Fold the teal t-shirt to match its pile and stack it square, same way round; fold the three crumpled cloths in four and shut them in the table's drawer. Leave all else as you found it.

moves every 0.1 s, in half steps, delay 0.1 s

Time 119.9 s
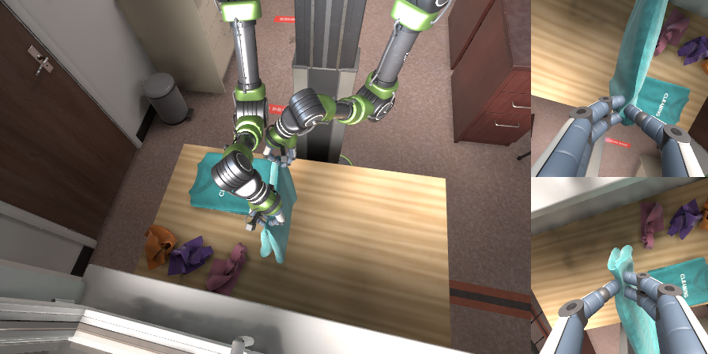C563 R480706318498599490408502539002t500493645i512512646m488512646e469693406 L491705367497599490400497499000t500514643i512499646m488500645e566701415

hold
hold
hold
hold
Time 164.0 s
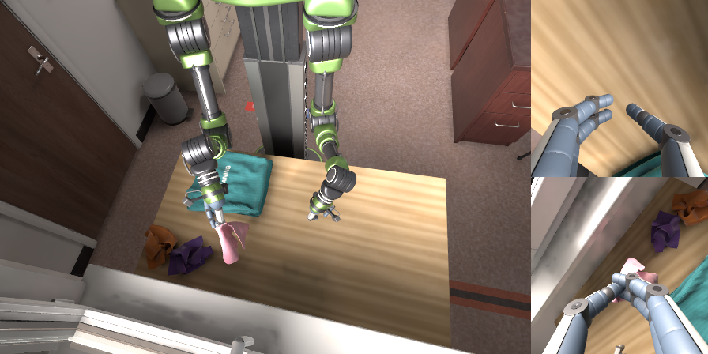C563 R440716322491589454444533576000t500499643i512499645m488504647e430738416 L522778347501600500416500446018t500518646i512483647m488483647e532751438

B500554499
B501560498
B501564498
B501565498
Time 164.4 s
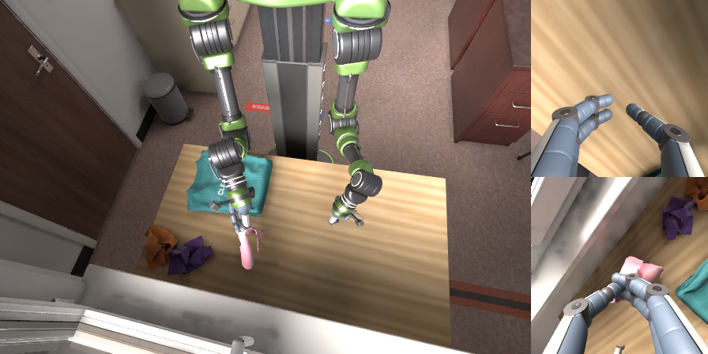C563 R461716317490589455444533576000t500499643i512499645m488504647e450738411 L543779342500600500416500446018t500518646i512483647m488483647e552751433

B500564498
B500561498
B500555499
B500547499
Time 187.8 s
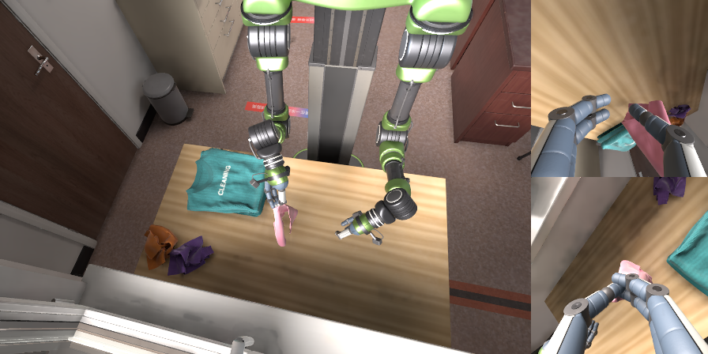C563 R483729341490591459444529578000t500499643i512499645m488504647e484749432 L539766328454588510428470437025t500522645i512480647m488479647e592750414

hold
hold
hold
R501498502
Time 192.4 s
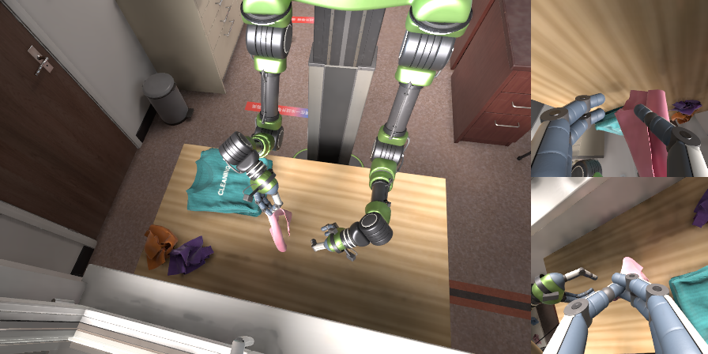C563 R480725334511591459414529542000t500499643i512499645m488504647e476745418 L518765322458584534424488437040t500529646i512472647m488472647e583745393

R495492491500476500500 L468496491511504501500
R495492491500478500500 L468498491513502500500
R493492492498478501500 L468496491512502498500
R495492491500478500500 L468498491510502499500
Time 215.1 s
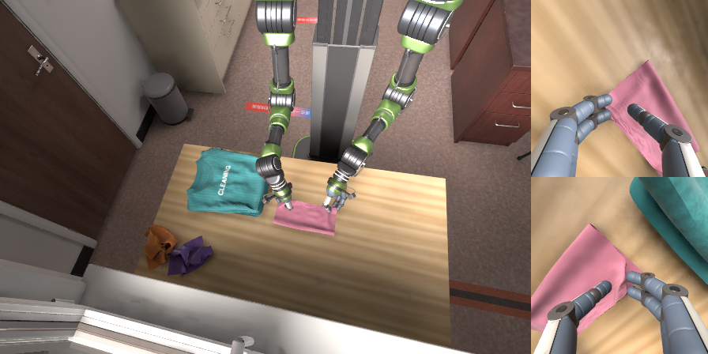C563 R486796368500600500443500582020t500481645i512518647m488518647e491751468 L537797361491591460420470448021t500520646i512482647m488482646e608750462

R449426484498508501500 L498472488519532486500
R436434482498510501500 L497482482519536486500
R426436479498512501500 L493486479517538486500
R421436476498512501500 L493488477517538486500
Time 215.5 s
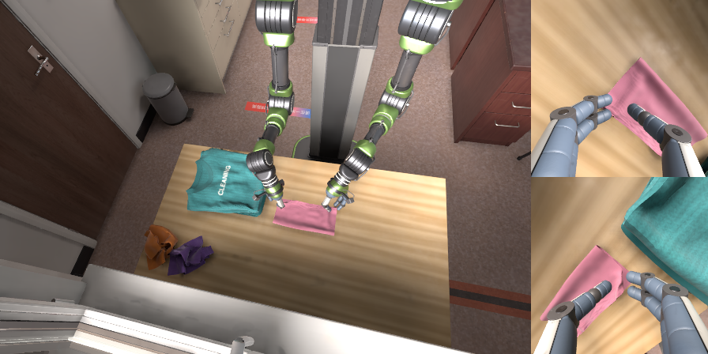C563 R477784365499600498447501585020t500481645i512518647m488518647e489750463 L536793359493595471410481461021t500520646i512482647m488482646e603751456

R417436475496512501500 L493492477517538486500
R409444476496512501500 L493494477517536486500
R402454476496512501500 L493498479515536487500
R394468476498512501500 L495500483514532490500
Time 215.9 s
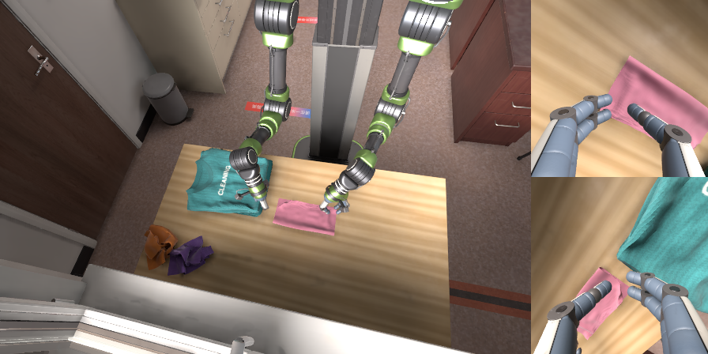C563 R463774361499600497453503588020t500481645i512518647m488518647e485748455 L535792355495598481402492480021t500520646i512482647m488482646e597751446

R390476475498512501500 L495504485513530494500
R389484478498512501500 L495508489513528496500
R389488478496512501500 L495510489511526496500
R389490480496512501500 L497510490511526495500
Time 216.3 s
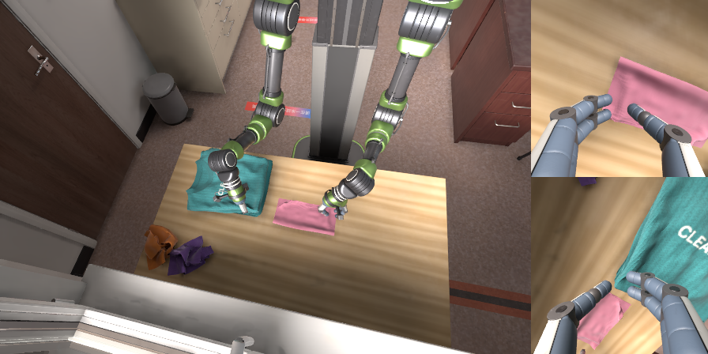C563 R444770357499600496459504591020t500481645i512518647m488518647e477745447 L534793353497599489400497497021t500520646i512482647m488482646e592749437

R389492478496512501500 L495510489511526495500
R389492478498512501500 L496510489511526495500
R391492479498512501500 L495510491511524496500
R407492483498510501500 L498508492510522497500
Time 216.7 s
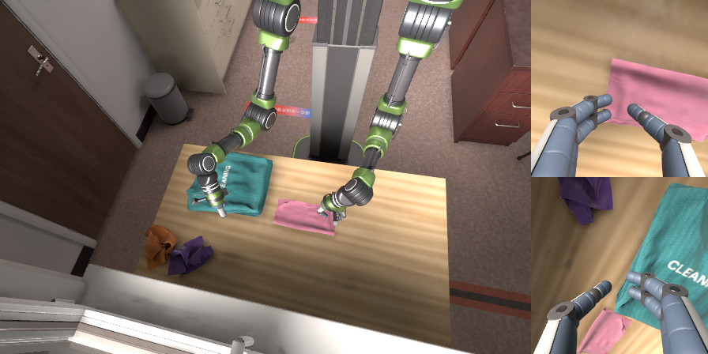C563 R425769353499600494465505594020t500481645i512518647m488518647e469741441 L533795351499600496401499512021t500520646i512482647m488482646e589748430

R427492489 L498506494508516498500
R456494495498504501500 L499502496504510499500
hold
L503500501500502500500
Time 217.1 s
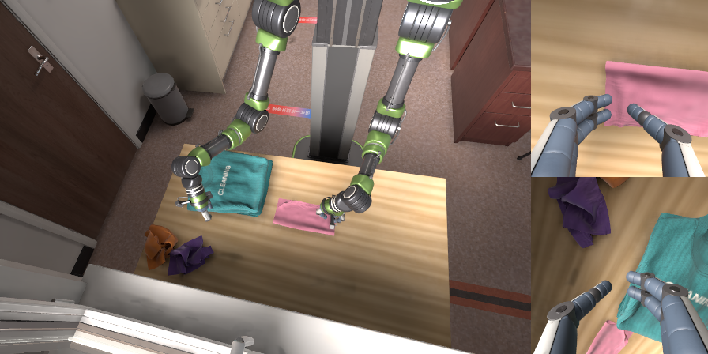C563 R413768351499600494469506595020t500481645i512518647m488518647e461737436 L532796350500600500402500521021t500520646i512482647m488482646e587746425

hold
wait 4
R504498501
hold
hold
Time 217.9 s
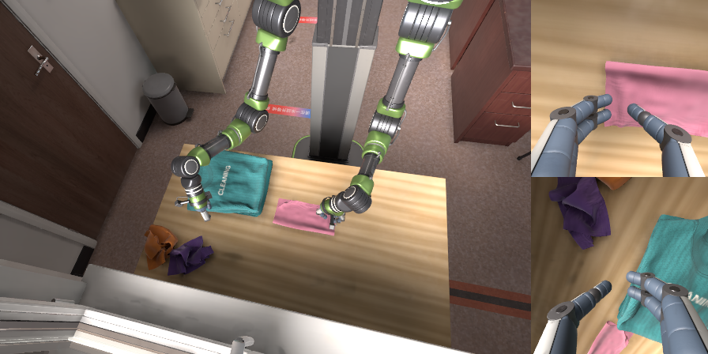C563 R413768351499600493469506595020t500481645i512518647m488518647e461737436 L532796350500600500402500521021t500520646i512482647m488482646e587746424

hold
L503520501
L503536503
L503536503
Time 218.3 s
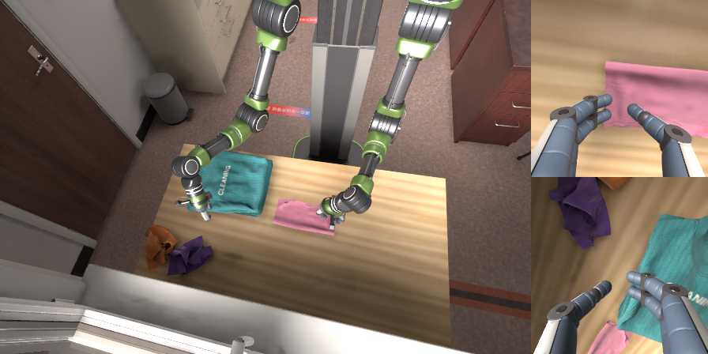C563 R413768350499600493469506595020t500481645i512518647m488518647e461737436 L532798350500600500402500521021t500520646i512482647m488482646e587746424

L503522503
hold
hold
hold
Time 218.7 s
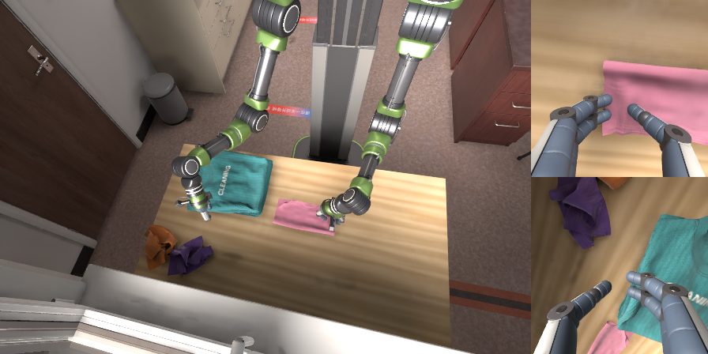C563 R413768350499600493469506595020t500481645i512518647m488518647e461737436 L533802350500600500402500521021t500520646i512482647m488482646e587746425

L501500502
L500508500
L500516500
L500518500
L501514502
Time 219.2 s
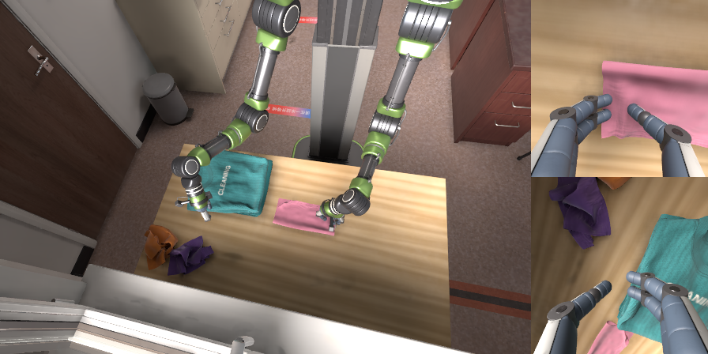C563 R413768350499600493469506595020t500481645i512518647m488518647e461737436 L532803350500600500402500521021t500520646i512482647m488482646e587746425

L501510502
L503508501
hold
L503504501
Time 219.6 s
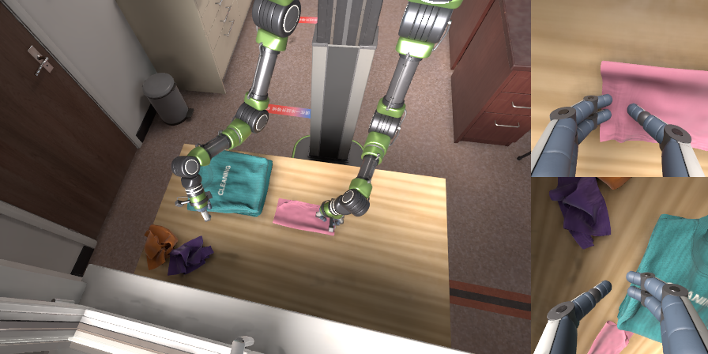C563 R413768351499600493469506595020t500481645i512518647m488518647e461737436 L532805350500600500402500521020t500519646i512482646m488482646e587746424

R502498499
hold
hold
Lm500500501
hold
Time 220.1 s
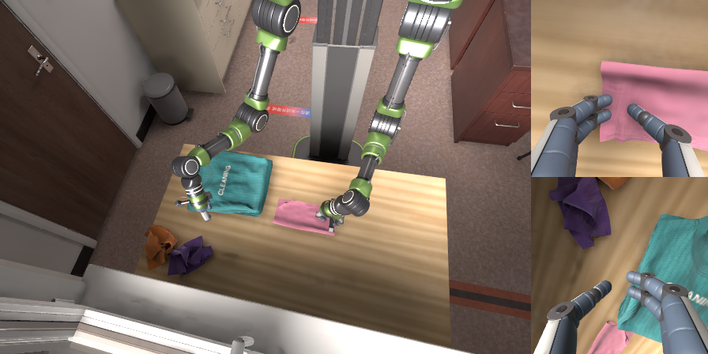C563 R413768350499600493469506595020t500481645i512518647m488518647e461737436 L532805350500600500402500521020t500519646i512482646m488482646e587746424

Li500500501
hold
Lt500499500
Lt500495500i500505500m500505500
hold
Lt500495500i500505500m500505500
L501502504t500495500i500505500m500505500
Lt500494500i500505500m500505500
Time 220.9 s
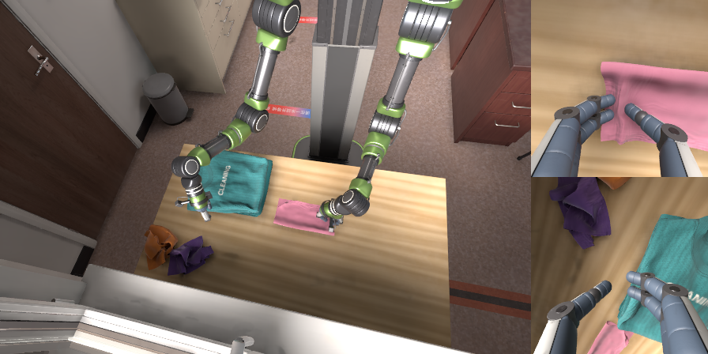C563 R413768350499600493469506595020t500481645i512518647m488518647e461737436 L532805350500600500402500521012t500515646i512486647m488486647e587746424

L503504503t500494500i500505500m500505500
Lt500494500i500505500m500505500
Lt500494500i500505500m500505500
Lt500494500i500505500m500505500
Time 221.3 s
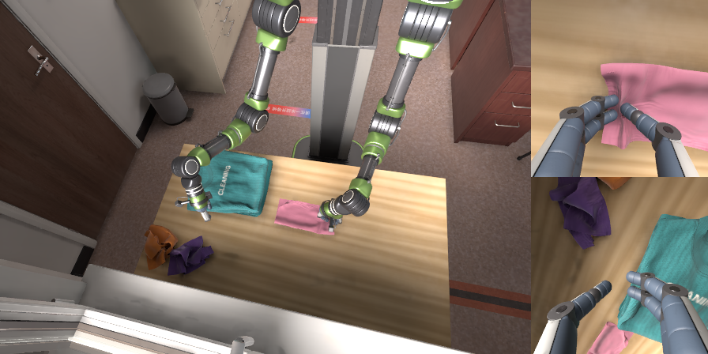C563 R413768350499600493469506595020t500481645i512518647m488518647e461737436 L532805350500600500402500521001t500509646i512491647m488491647e587746424

Lt500493500i500506500m500506500
Lt500499499i500506500m500507500
Lt500495498i500503499m500504499
L503506501t500483491i500512494m500513494
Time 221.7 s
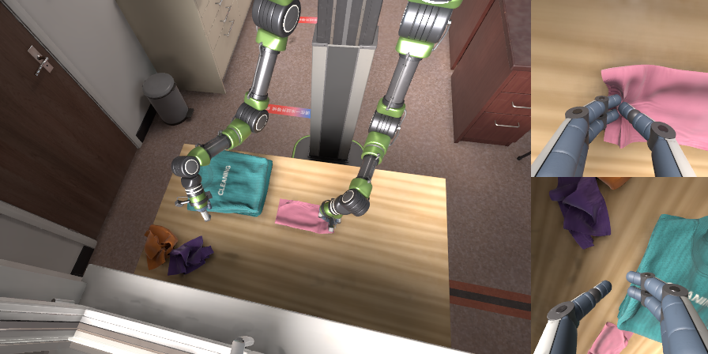C563 R413768350499600493469506595020t500481645i512518647m488518647e461737436 L532804350500600500402500521000t500507647i512494648m488493648e587746424

Lt500472484i500520489m500520489
L501504502t500465477i500525485m500526485
L503502503
L503502503
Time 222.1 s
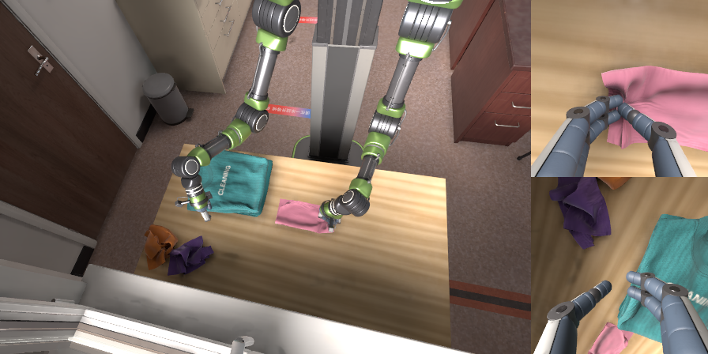C563 R413768350499600493469506595020t500481645i512518647m488518647e461737436 L532804350500600500402500521000t500505646i512496647m488495647e587746424

L503504503t500468478
hold
hold
hold
L503506503
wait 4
L501496504
L499486504499502498500
L495472506498502494500
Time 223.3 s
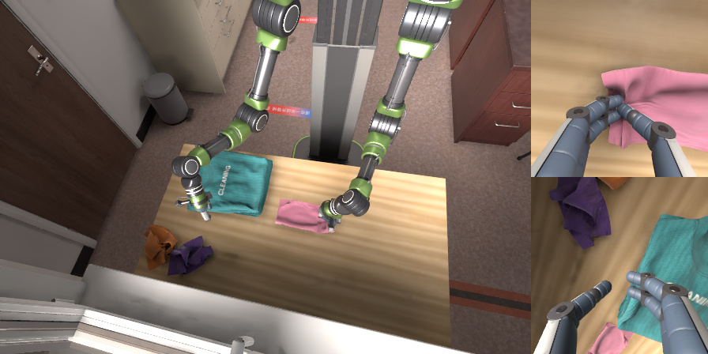C563 R413768350499600493469506595020t500481645i512518647m488518647e461737436 L532804350500600500402500521000t500505646i512496647m488495647e587746424

L489458505498502492500
L481452508499500490500
L473454508498500488500
L469456508498500488500
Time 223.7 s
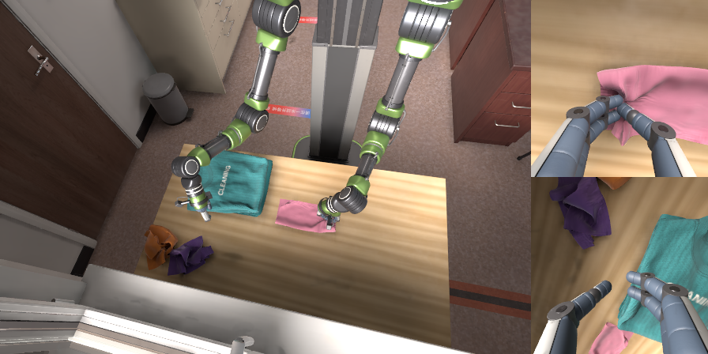C563 R413768350499600493469506595020t500481645i512518647m488518647e461737436 L531799351504600499403504522000t500505646i512496647m488495647e586746424

L467458508496500487500
L468458510496500487500
L468458510496500489500
L471464509499500490500
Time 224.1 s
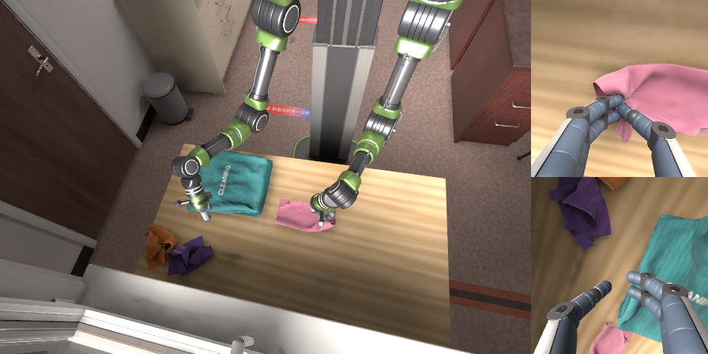C563 R413768350499600493469506595020t500481645i512518647m488518647e461737436 L525792352511599497403512522000t500505646i512496647m488496647e582744423

L479472507500500492500
hold
L496490501
hold
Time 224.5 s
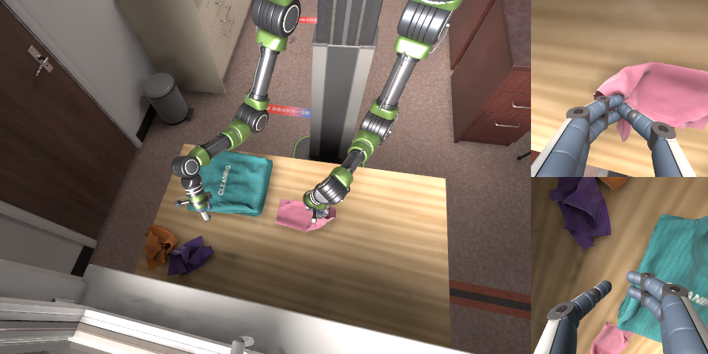C563 R413768350499600493469506595020t500481645i512518647m488518647e461737436 L521787353517599497404517522000t500505646i512496647m488496647e578743421

hold
hold
L509506501499500503500
L516516499500500506500
L526528496501500510500
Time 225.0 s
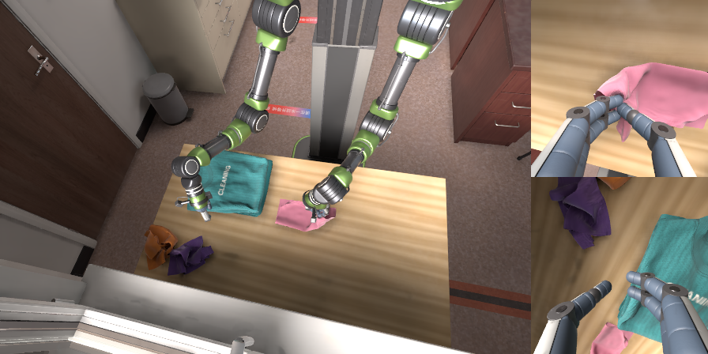C563 R413768350499600493469506595020t500481645i512518647m488518647e461737436 L521787353517599496404517522000t500505646i512496647m488496647e578743421

L534536494502498514500
L539540492503498516500
L540544494503498516500
L534546494503500516500
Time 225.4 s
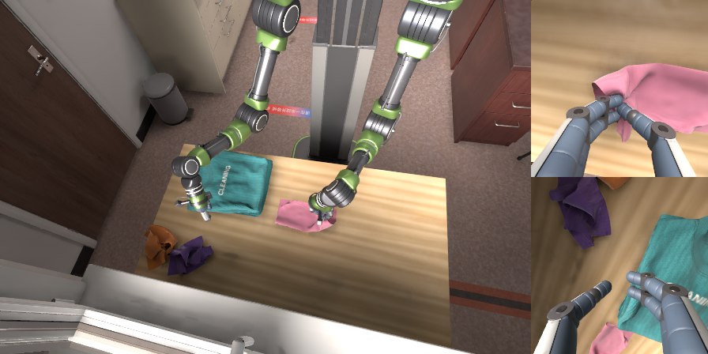C563 R413768350499600493469506595020t500481645i512518647m488518647e461737436 L526792352510599498403510521000t500505646i512496647m488496647e582745423

L526548496502500514500
L516544499501500510500
L508536500502500508500
L504522501
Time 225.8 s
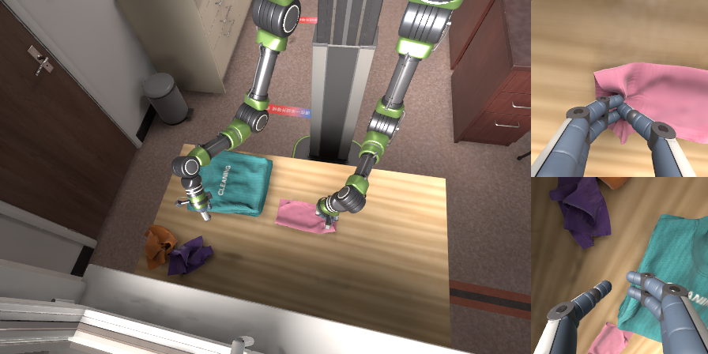C563 R413768350499600493469506595020t500481645i512518647m488518647e461737436 L530800351502600499402502521000t500505646i512496647m488495647e586746424

hold
hold
hold
hold
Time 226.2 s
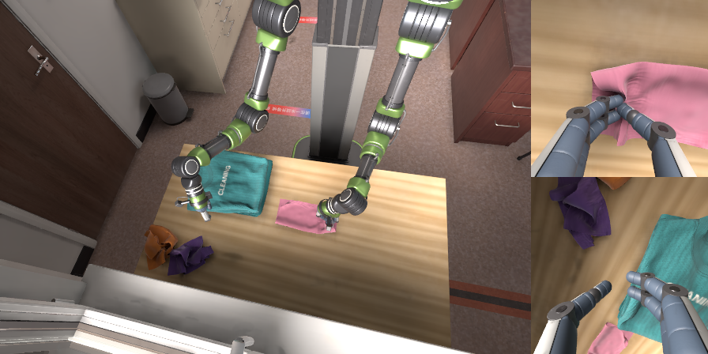C563 R413768350499600493469506595020t500481645i512518647m488518647e461737436 L530803351500600500402500521000t500505646i512496647m488495647e586746424

Lt500471481i500522487m500522487
Lt500486491i500509494m500509494
Lt500507498i500492499m500492499
Lt500516500i500484500m500485500
Lt500518501i500483501m500484501
Lt500513501i500488501
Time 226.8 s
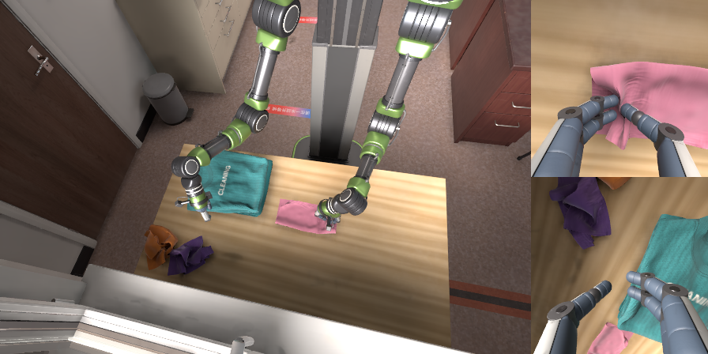C563 R413768350499600493469506595020t500481645i512518647m488518647e461737436 L530803351500600500402500521010t500514645i512487646m488486646e586746424

Lt500504500i500496500m500496500
hold
Li500501500
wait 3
L504488501
L510480499498500501500
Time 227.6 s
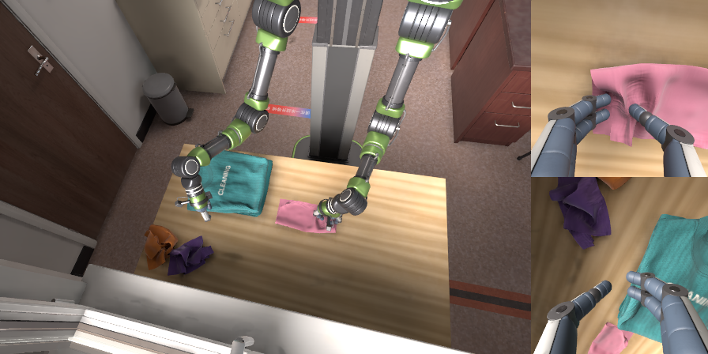C563 R413768350499600493469506595020t500481645i512518647m488518647e461737436 L530803351500600500402500521025t500521645i512480646m488480647e586746424

L518478497
L524484495
L520490496
hold
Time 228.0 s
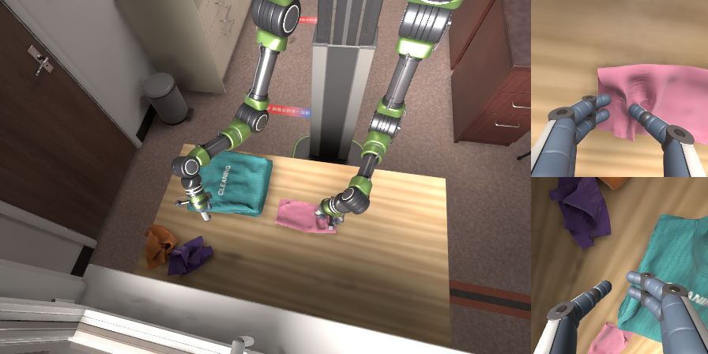C563 R413768350499600493469506595020t500481645i512518647m488518647e461737436 L532800350500600499402500521025t500521645i512480646m488480647e587746425

hold
hold
hold
L497498509502500506500t500507500i500493500m500493500
L494496514503500510500
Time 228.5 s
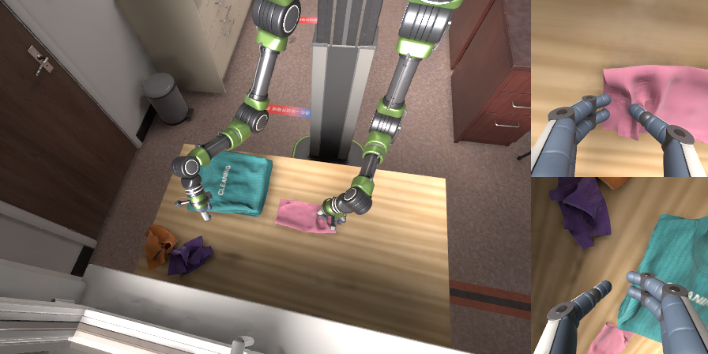C563 R413768350499600493469506595020t500481645i512518647m488518647e461737436 L533800350500600499402500521025t500521645i512480646m488480647e587746425

L494496514503500510500
Lt500502500m500498500
hold
hold
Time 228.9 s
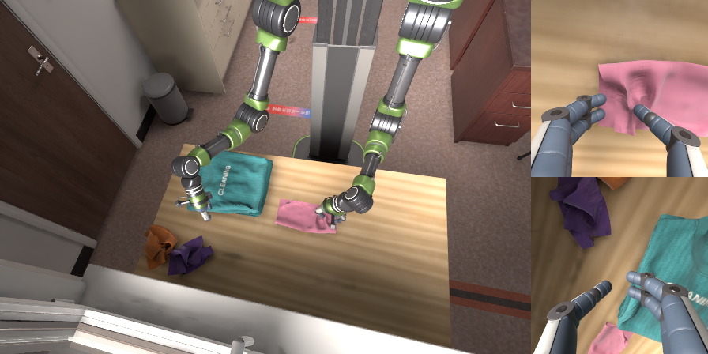C563 R413768350499600493469506595020t500481645i512518647m488518647e461737436 L532800351496600501402496521038t500528645i512473647m488473647e588747426

hold
L503508501501502502500
L503524501
L503532501
L502526499
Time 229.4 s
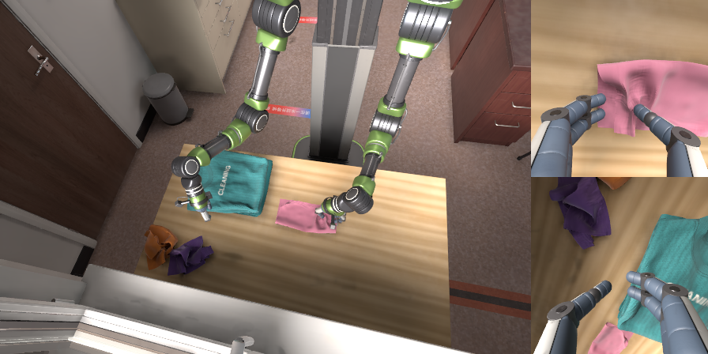C563 R413768350499600493469506595020t500481645i512518647m488518647e461737436 L532801351495600501403495522038t500528645i512473647m488473647e588747426

L502516499
hold
hold
L501502502
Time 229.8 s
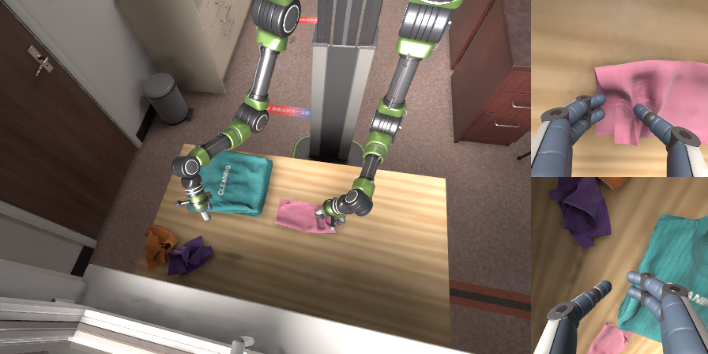C563 R413768350499600493469506595020t500481645i512518647m488518647e461737436 L532804351495600501403495522038t500528645i512473646m488473647e588746426

L501504502
hold
L501506502
hold
Lm500499500
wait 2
Lt500495500i500504501m500504501
hold
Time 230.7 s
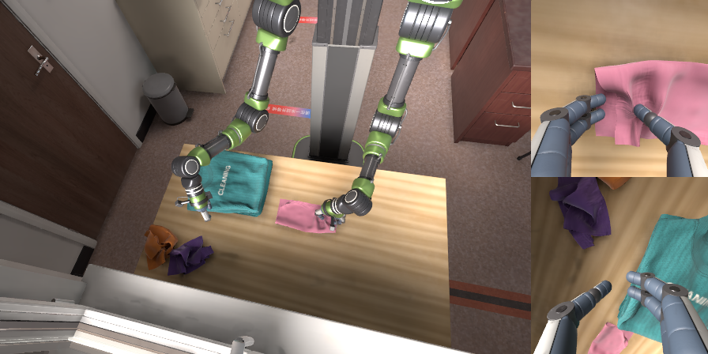C563 R413768350499600493469506595020t500481645i512518647m488518647e461737436 L532805351495600501403495522038t500528645i512473646m488473646e588746425

Lt500495500
Lt500495500i500505500m500505500
Lt500495500i500505500m500505500
L501504504t500495500i500505500m500505500
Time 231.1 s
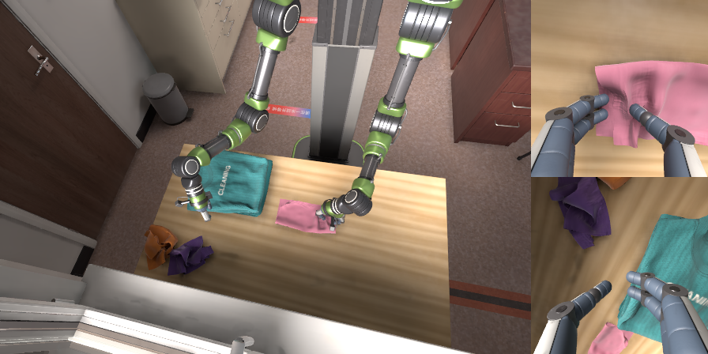C563 R413768350499600493469506595020t500481645i512518647m488518647e461737436 L532805351495600501403495522026t500521645i512478646m488478646e588746425

Lt500495500i500504500m500504500
L501504504t500495500i500504500m500504500
Lt500495500i500504500m500504500
L501506504t500495500
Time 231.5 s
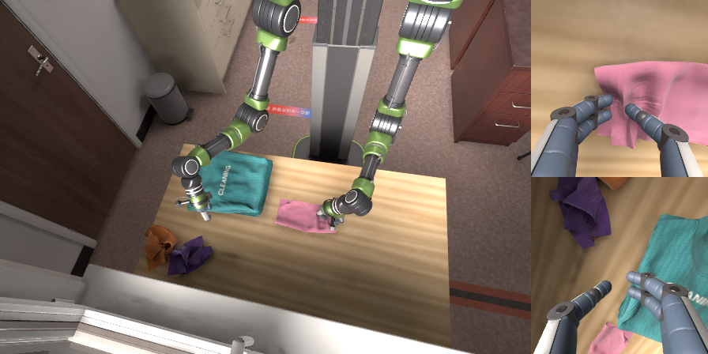C563 R413768350499600493469506595020t500481645i512518647m488518647e461737436 L532805351495600501403495522015t500515645i512483646m488483646e588746426

Lt500495500i500504501m500504501
Lt500495500
Lt500495500i500504500m500504500
Lt500495500i500505500m500505500
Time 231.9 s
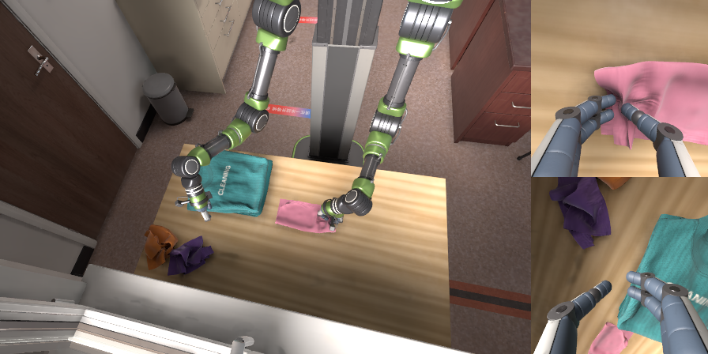C563 R413768350499600493469506595020t500481645i512518647m488518647e461737436 L532805351495600501403495522007t500510646i512487647m488486647e588746426

L503504501t500495500i500505500m500505500
Lt500494499
L503506501t500494499i500505500m500504500
Lt500499499i500505500m500505500
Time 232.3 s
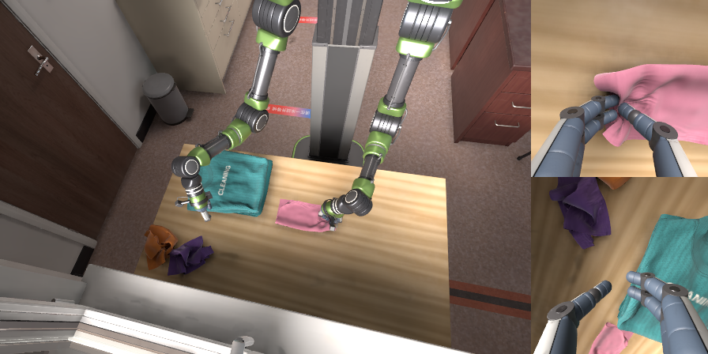C563 R413768350499600493469506595020t500481645i512518647m488518647e461737436 L532805351495600501403495522000t500507646i512491647m488490647e588746426

Lt500499499i500506500
L501506504t500497498i500502499m500501499
Lt500485493i500509496m500509496
L501504504t500474485i500517490m500517491
Lt500468479i500523487m500523487
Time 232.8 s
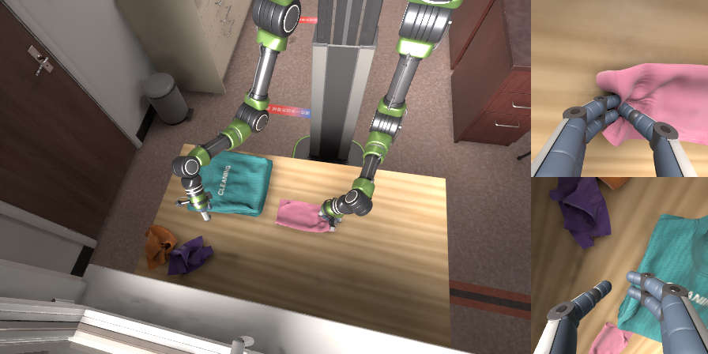C563 R413768350499600493469506595020t500481645i512518647m488518647e461737436 L532805351495600501403495522000t500506646i512493647m488492646e588746426

L503504503
L503506501
hold
hold
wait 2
